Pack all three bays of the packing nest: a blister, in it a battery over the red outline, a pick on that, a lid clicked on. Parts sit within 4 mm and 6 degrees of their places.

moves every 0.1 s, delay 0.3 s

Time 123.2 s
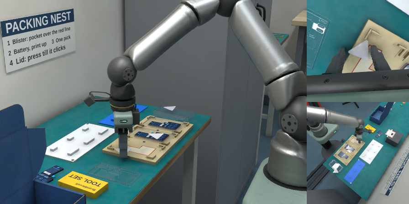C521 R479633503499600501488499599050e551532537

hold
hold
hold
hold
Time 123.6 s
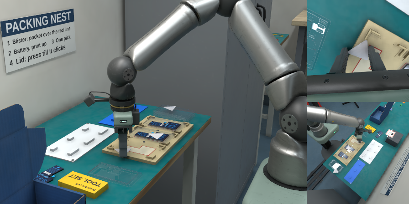C521 R479633503499600501489499599039e551532537

R500502500
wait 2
R501494500
R502486502
R508477511
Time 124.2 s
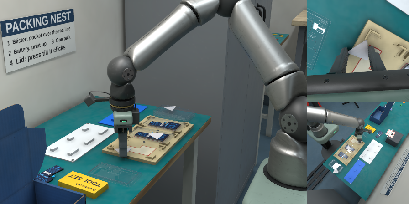C521 R479633503499600500489500599039e551532537

R515474520500501500500
R523479530e534484501
R527488537500501499500
R530494540
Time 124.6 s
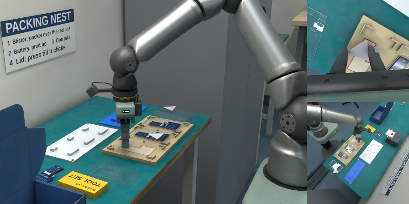C521 R482626506499600500488500599039e556529537

R530498540500501500500
R530501540500502500500
R530504539
R529507538500501499500
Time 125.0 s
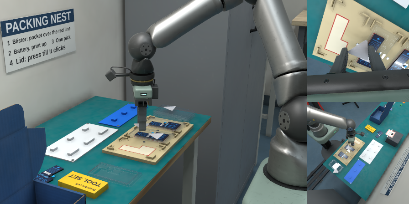C521 R494621522499600500490500599039e572524539

R527510536
R522513531500501500500
R517514522
R510512513
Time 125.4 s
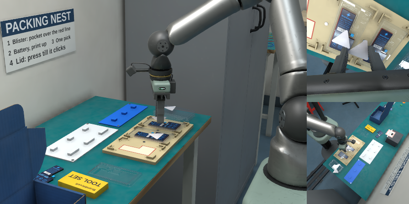C521 R507623539500600499492501600039e586523542

R504509506
R501505502
R500502500
hold
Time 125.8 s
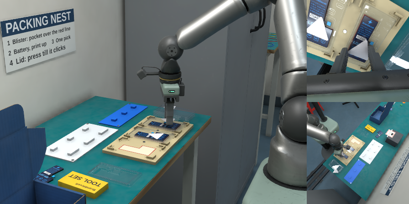C521 R513628547499600499493501600039e592525546

hold
R500502500501501498500
R501505500501501497500
R500504500500500498500
R500501501500500499510
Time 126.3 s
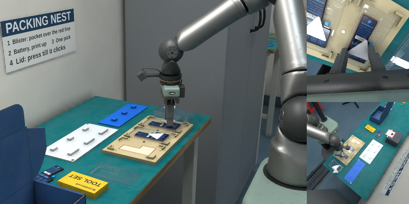C521 R513630548500600500493500600039e591525547

R500500500500500500507
hold
hold
hold
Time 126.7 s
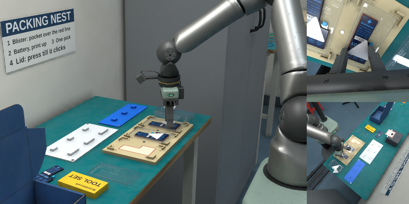C521 R513631548503600500493500600039e589526547

hold
R500492500
R498484497500501500534
R492481484501503503500
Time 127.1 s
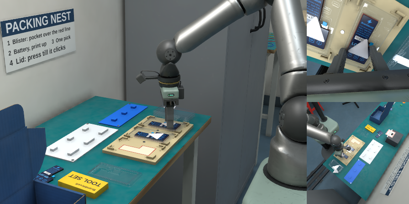C521 R513631548503600500493500600046e589526547

R485482470502505506500
R480488460503507507500
R476496454503509509500e484482466
R475500452504510510500
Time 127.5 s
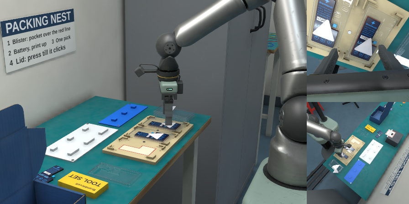C521 R511625545501600501496499600080e591523543

R476501453503510511500
R475503454502510512500
R475503453502510513500
R475503452502510513500
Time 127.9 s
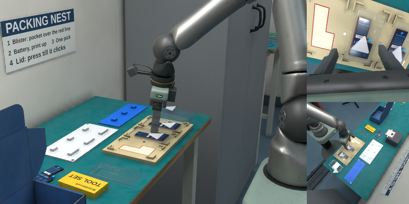C521 R500622523486599508511493599080e584515528

R476503453502510512500e479497473
R476503453501509512500e475503488
R476503453500509511500e470508500
R478503456500508510500e465513508
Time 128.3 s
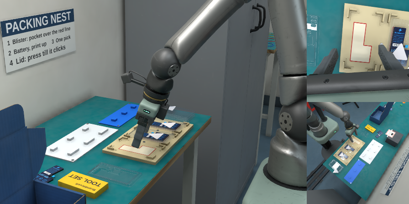C521 R490624503470594515527494596080e576511512

R480502461500506508500e465517513
R486500472500504506500e472515512
R491500484e483510507
R496500493e492504502
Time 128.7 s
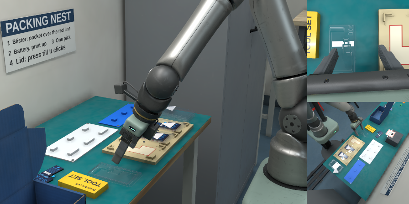C521 R481625485459589520538497592080e563514511

R499500498499500501500e498501501
Re501500500
R500500500500500500500
hold
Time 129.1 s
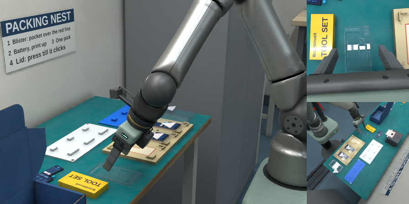C521 R476625476455587521541499591080e554519514

hold
R498507501500502500500e489509510
R496514502500503500500e478519520
R495517502500503500500e475523523
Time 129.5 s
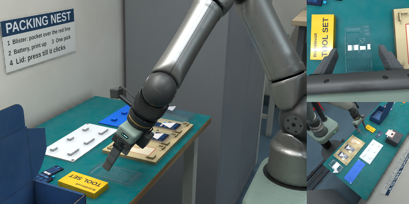C521 R476625476454586521542500591080e554519514

R497515500500502500500e478523520
R498513500e484518515
R499509500e490512509
R500505500e495506504
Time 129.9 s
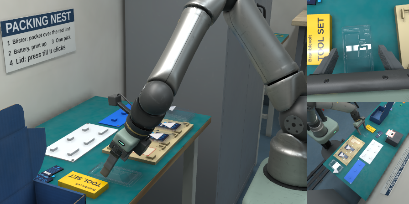C521 R475631477455586523545500589080e547525521

Re498502502
hold
hold
R500500500500500500483
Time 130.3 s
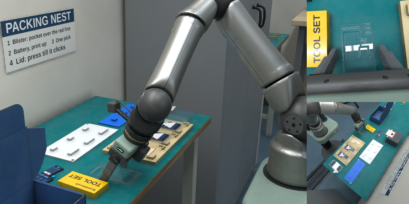C521 R475634477455587523545500589080e542531525

hold
hold
hold
hold
hold
